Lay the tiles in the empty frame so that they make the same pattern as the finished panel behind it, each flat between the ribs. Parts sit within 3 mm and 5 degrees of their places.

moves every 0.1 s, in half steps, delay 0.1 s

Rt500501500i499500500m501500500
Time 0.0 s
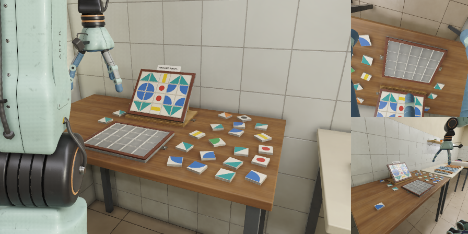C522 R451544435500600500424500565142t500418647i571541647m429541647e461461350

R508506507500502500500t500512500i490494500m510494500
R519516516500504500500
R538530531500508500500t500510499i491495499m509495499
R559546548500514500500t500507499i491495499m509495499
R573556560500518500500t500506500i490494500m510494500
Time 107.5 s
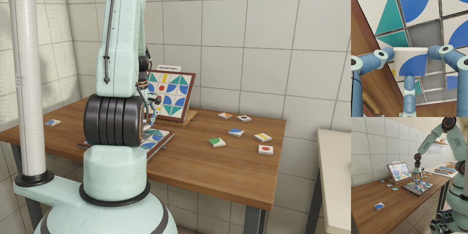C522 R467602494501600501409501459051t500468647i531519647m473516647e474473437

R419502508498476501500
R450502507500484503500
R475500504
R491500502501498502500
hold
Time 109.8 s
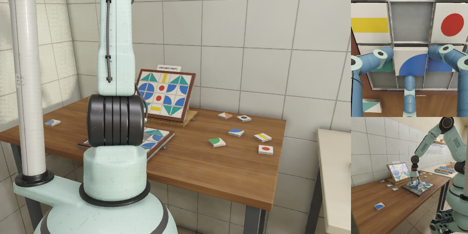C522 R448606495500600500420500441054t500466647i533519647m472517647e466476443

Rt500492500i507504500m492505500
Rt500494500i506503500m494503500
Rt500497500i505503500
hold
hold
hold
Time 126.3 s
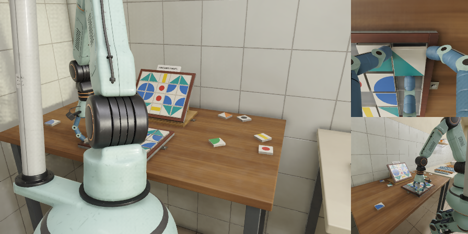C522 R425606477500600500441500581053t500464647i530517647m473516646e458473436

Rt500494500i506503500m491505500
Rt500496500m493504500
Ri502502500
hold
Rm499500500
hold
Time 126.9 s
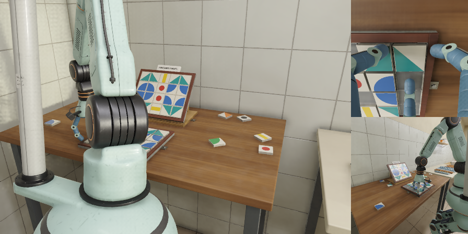C522 R425606477500600500441500581066t500459647i536521647m465521646e458473436

hold
R508486501
R524474502500504500500
R562478503501508502500
R602488506500512500500
R623494508500516500500
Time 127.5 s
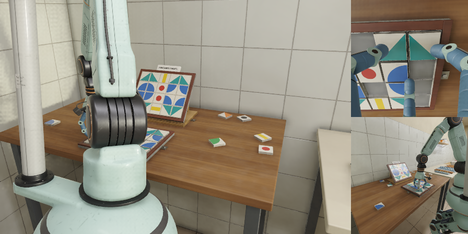C522 R435602477499600500444499583067t500459647i536521647m465521646e462471433

R630498507500518500500
R632500506500518497500
R633500508500516497500
R632500509499516498500
R634502509499518498500
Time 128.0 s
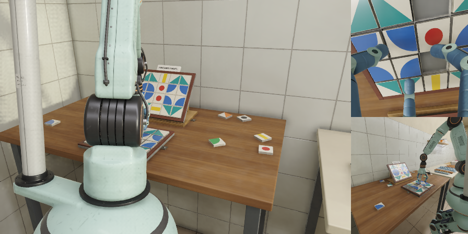C522 R470602479499600500458499591067t500459647i536521647m465521646e475468428

R634502509500518497500
R633500508500516497500
R633500508500516497500
R636502508500518497500
R633502508500518497500
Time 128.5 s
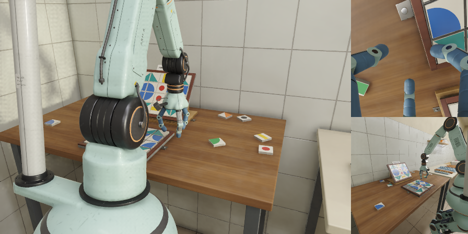C522 R506602481499600501473499596067t500459647i536521647m465521646e486470430

R633500508499516498500
R633500508499516498500
R632502509500516497500
R632502509500516497500
R630500507499518498500
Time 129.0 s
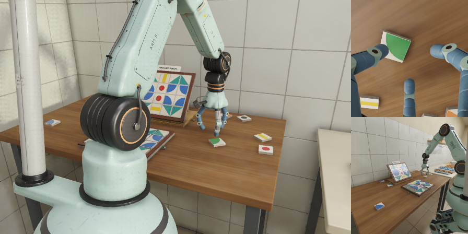C522 R543602483499600501488499599067t500459647i536521647m465521646e500477435

R632500509499518498500
R630502510500516497500
R626508508500516497500
R612514506500514497500
R581520504500510497500
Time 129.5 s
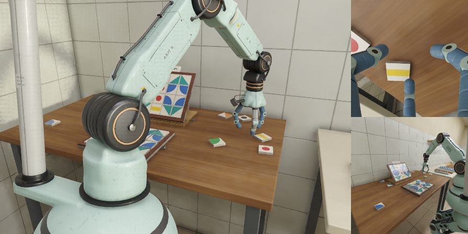C522 R577603485499600500504500600067t500459647i536521647m465521646e519491440

R545522504500506497500
R517514502
hold
R500500500500500500500
R500500500
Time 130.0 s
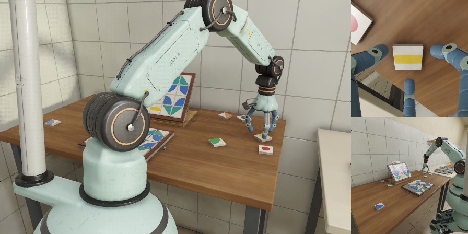C522 R586606486500600500508500600067t500459647i536521647m465521646e526498441

hold
R500502500
R506518501502500499500
R508534501503500498500
R506530501
R503520500
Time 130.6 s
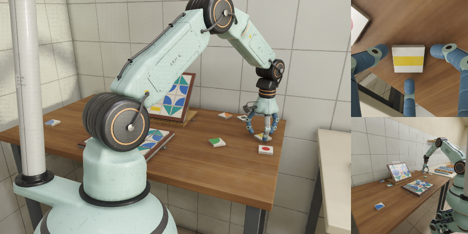C522 R587610486501600501508499600067t500459647i536521647m465521646e527500442

R500510500
hold
hold
R500510500502500499500t500512500i490494500m510494500
hold
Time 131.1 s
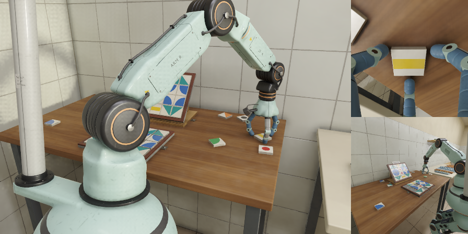C522 R588611486501600501508499600066t500459647i536521646m465520646e528501442

Rt500513500i490494500m510494500
Rt500502500i500499500m504497500
Rt500504499i496497499m503498499
Rt500507498i493495498m506497498
Ri493496498
Rm505498498
hold
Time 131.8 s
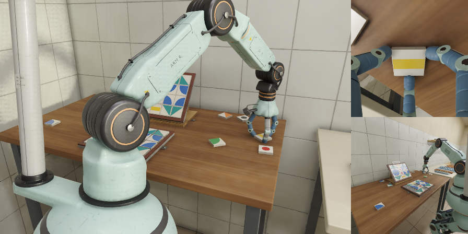C522 R588611486501600501508499600051t500464647i529517647m473515647e528501442

hold
R500492503
R494472502
R459454496502494499500m505497498
R420450487500488500500i494495498
R392466483500484500500
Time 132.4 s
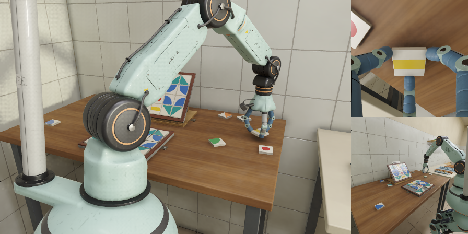C522 R582605485501600502505498600051t500465647i529517647m473516646e524496441

R377486482500482500500
R375498484498482501500
R375500484498482501500
R371500482498480501500
R373500480500480503500
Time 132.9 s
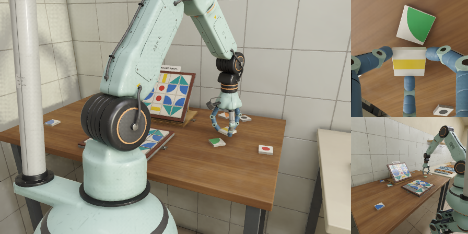C522 R548602481502600502488499599051t500465647i529517647m473516646e505479435

R376500481500482503500
R374500482498482501500
R374500482498482501500
R375500484498482504500
R374500482498480504500
